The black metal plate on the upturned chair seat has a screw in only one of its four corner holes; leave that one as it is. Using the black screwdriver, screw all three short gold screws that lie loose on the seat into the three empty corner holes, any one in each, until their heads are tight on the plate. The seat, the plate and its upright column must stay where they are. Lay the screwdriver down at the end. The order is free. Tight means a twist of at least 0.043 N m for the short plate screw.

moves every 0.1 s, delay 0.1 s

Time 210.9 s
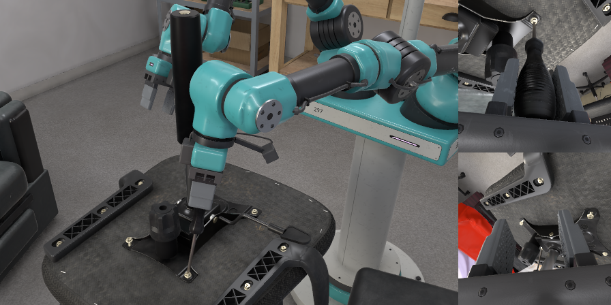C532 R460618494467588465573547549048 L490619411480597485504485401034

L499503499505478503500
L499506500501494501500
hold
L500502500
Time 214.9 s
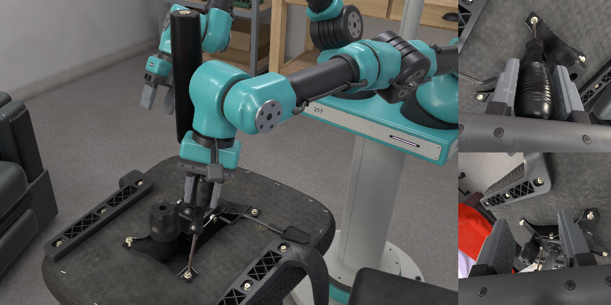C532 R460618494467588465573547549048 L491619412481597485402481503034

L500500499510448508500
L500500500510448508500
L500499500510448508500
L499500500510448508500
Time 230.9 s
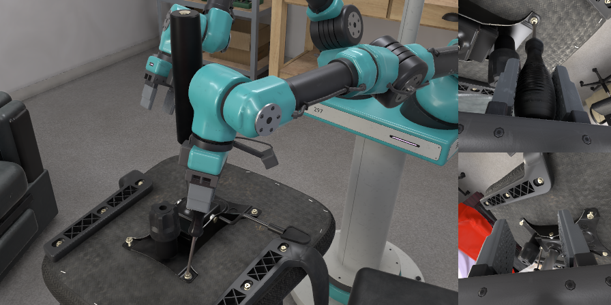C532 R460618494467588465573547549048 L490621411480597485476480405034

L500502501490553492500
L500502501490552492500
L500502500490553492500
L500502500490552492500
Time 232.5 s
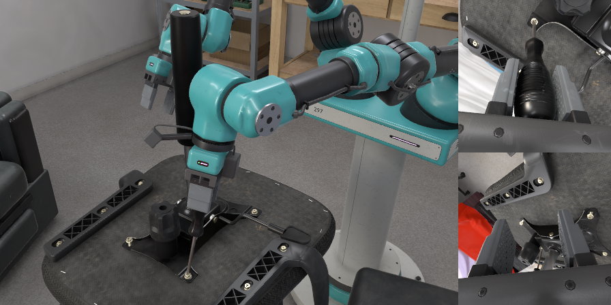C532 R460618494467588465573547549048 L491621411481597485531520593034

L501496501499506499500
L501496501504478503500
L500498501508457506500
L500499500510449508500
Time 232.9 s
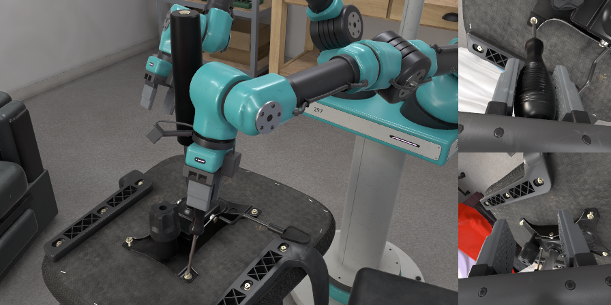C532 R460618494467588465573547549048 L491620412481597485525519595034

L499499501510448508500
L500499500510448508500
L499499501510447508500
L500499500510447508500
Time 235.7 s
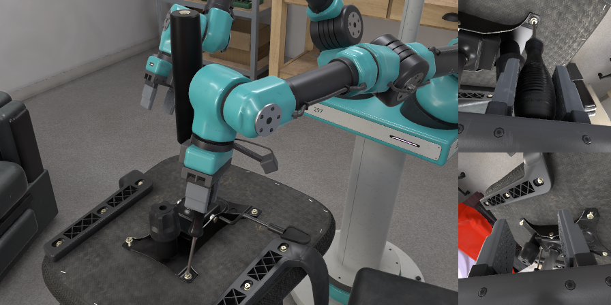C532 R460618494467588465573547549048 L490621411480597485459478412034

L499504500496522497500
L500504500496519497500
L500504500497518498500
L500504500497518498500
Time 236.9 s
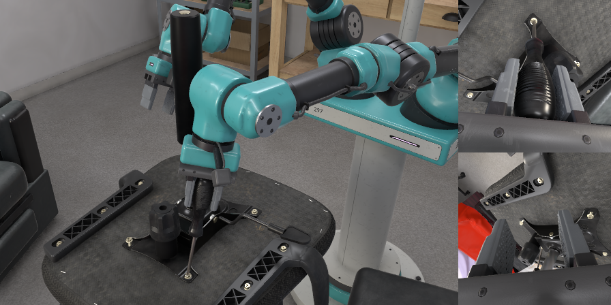C532 R460618494467588465573547549048 L490621411480597486402481505034

L500504500497519498500
L500504499497520497500
L500504500494531495500
L500504500491544494500
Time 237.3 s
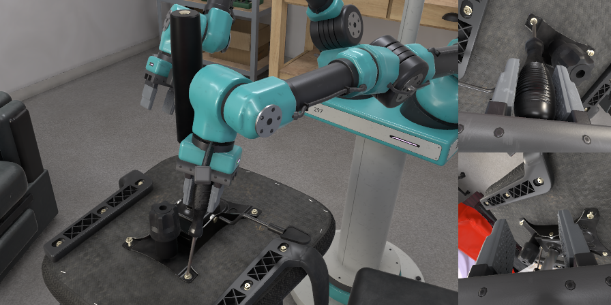C532 R460618494467588465573547549048 L490621411481597486407487534034

L500504500492542494500
L499504500495529496500
L499504500496520497500
L500504499497518498500
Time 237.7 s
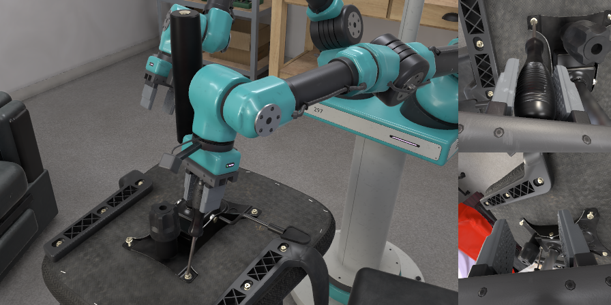C532 R460618494467588465573547549048 L490621411481597486436499576034

L500504499497518498500
L500504499497518497500
L499504500496520497500
L500504500493533495500
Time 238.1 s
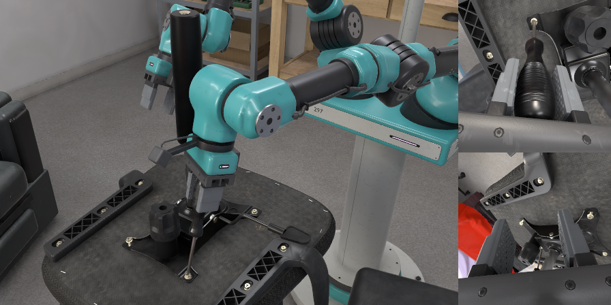C532 R460618494467588465573547549048 L490621411481597486457505590034

L500504499491546493500
L500504499490552492500
L500504499490553492500
L500504499492540494500
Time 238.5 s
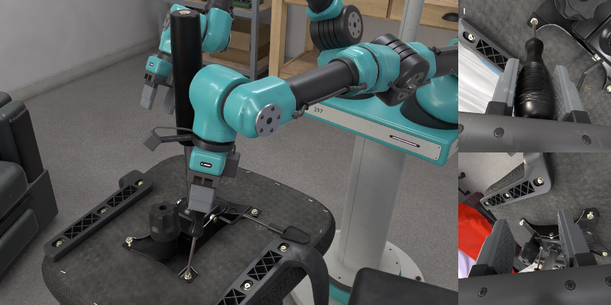C532 R460618494467588465573547549048 L491621411481597485522519596034

L499504499496519497500
hold
hold
L500503500
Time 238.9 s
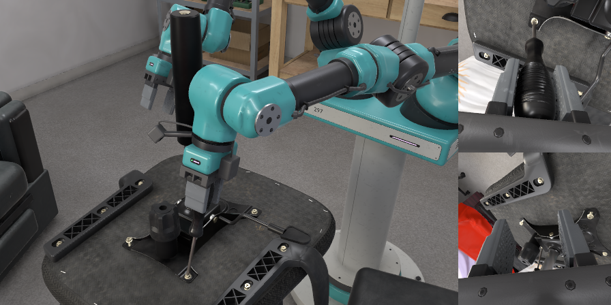C532 R460618494467588465573547549048 L491621411481597485546522586034

L501500500500501500500
L501496501501498501500
L501495501504480503500
L501497501508460505500
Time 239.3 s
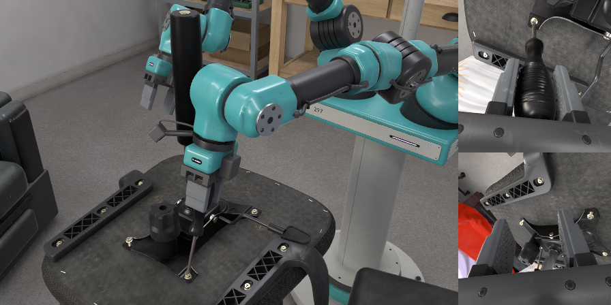C532 R460618494467588465573547549048 L491620411481597485542522588034

L500500501509451507500
L499499501509449508500
L499499501510449508500
L500500500510448508500
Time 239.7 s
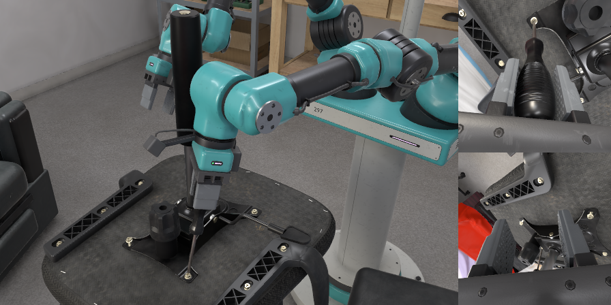C532 R460618494467588465573547549048 L491620412481597485471509595034

L500499500510448508500
L499499500510448508500
L499500500511447507500
L499500500510448507500
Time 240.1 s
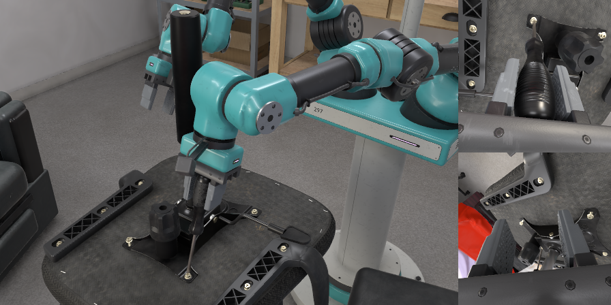C532 R460618494467588465573547549048 L491620412480597486412489546034

L499500500510449508500
L499499500510448508500
L500499499510447508500
L500500499510447507500
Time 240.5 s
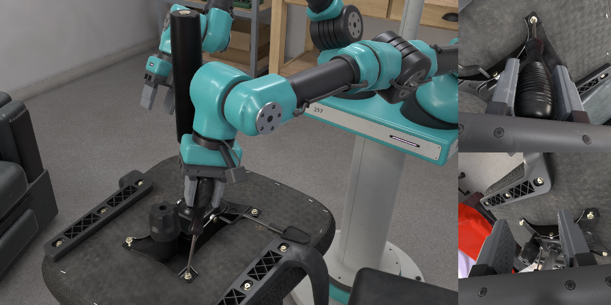C532 R460618494467588465573547549048 L490620412480597486408476470034

L501500499510448508500
L500500500510448508500
L500498500510447508500
L500500500510448507500
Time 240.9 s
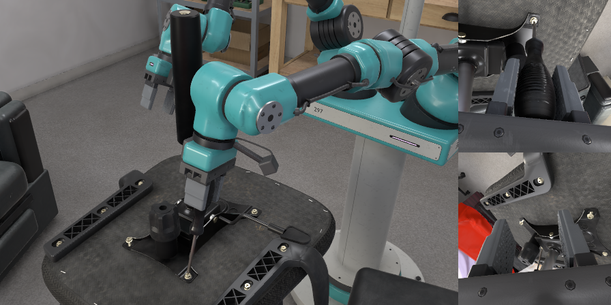C532 R460618494467588465573547549048 L490620411480597485461478411034

L501500499510450508500
L500501499509454507500
L500502499506471504500
L499505500
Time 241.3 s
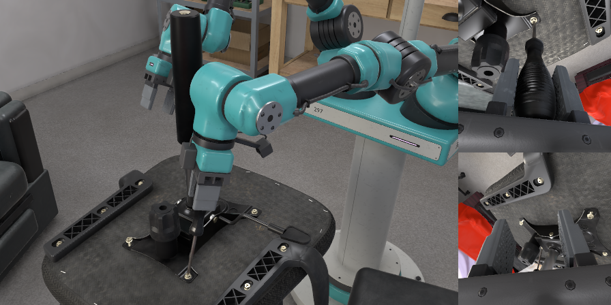C532 R460618494467588465573547549048 L490620411481597485530491405034

L499504499500498501500
hold
L500502500
hold
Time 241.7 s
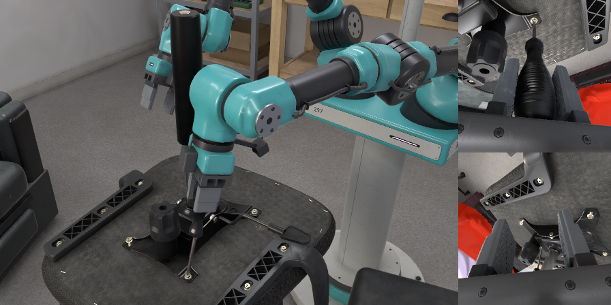C532 R460618494467588465573547549048 L490621411480597484534492406034

hold
L499503500496521496500
L499503500492542493500
L499504500491551492500
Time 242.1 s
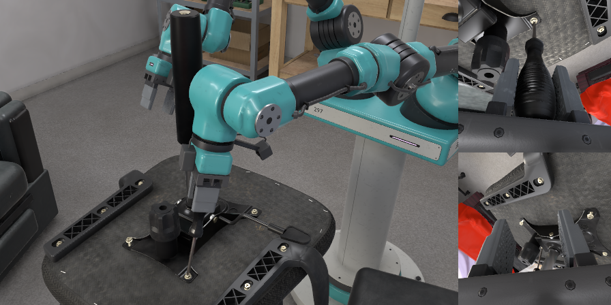C532 R460618494467588465573547549048 L490621411480597484514487402034

L499504500490552492500
L499504501491546493500
L500504500494533495500
L500504500496522497500
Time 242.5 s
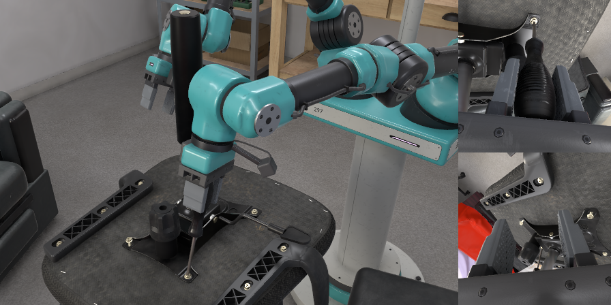C532 R460618494467588465573547549048 L490621411480597485448477418034

L500504500497518497500
L500504500497518497500
L500504500497519497500
L500504500497519497500
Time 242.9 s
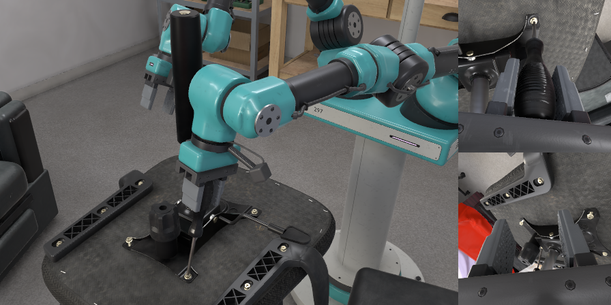C532 R460618494467588465573547549048 L490621411480597485428475436034

L500504501496518497500
L500504501497518497500
L500504500497518497500
L500504500497518497500
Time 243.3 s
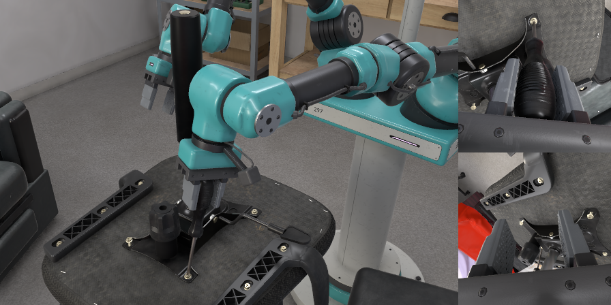C532 R460618494467588465573547549048 L490621411480597485413476457034

L500504500497519497500
L500504500497519497500
L500504500497518497500
L500504500497518497500
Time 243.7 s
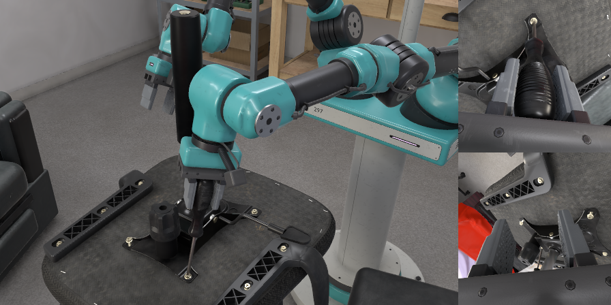C532 R460618494467588465573547549048 L490621411480597485404478483034

L500504500497518497500
L500504500497518497500
L500504500497518498500
L500504500496519498500
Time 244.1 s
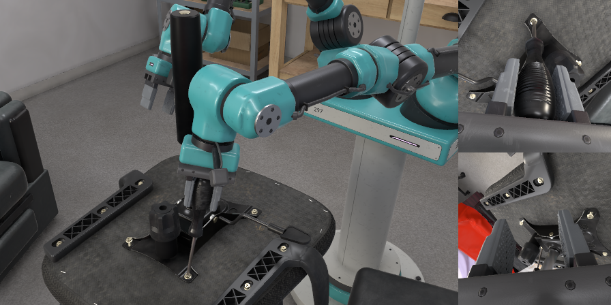C532 R460618494467588465573547549048 L490621411481597486402482508034

L500500500501497500500
L499500500502489501500
hold
hold
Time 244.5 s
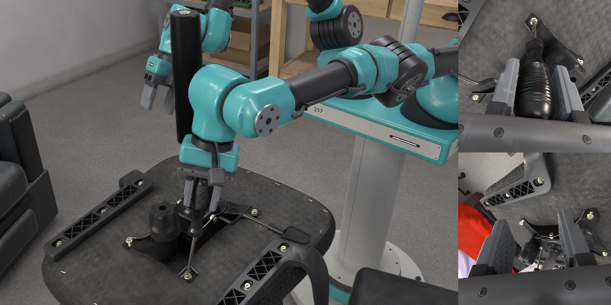C532 R460618494467588465573547549048 L490621412481597485402482508034

hold
L503491502499501500500
L507484505498503499500
L512484509495507498500
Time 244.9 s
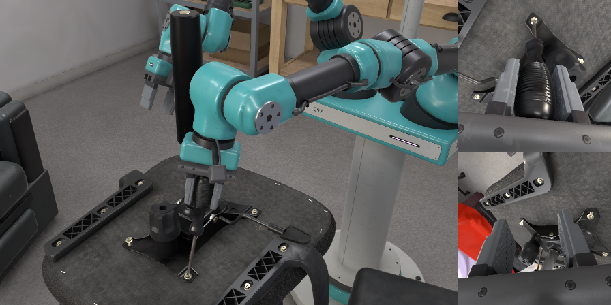C532 R460618494467588465573547549048 L491619412481597485402482509034

L515492512492511497500
L518493514490514498500
L520497516489517499500
L521499518487519500500
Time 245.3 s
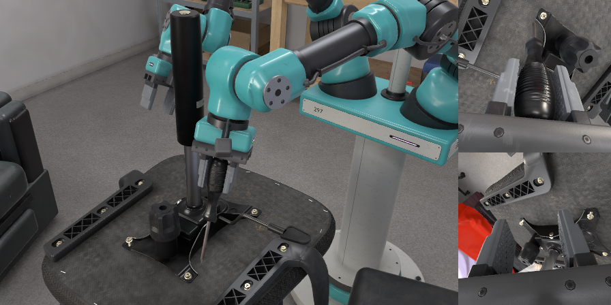C532 R460618494467588465573547549048 L497615417480595476405488528034

L523501521486521501500
L526502524485525503500
L528504526484528504500
L528504528484529507500
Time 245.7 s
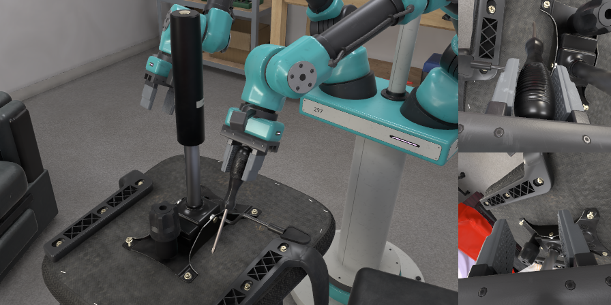C532 R460618494467588465573547549048 L508616426467587464421495561034

L529504530486531509500
L528503530487531509500
L526505529490528510500
L531512531500521517500
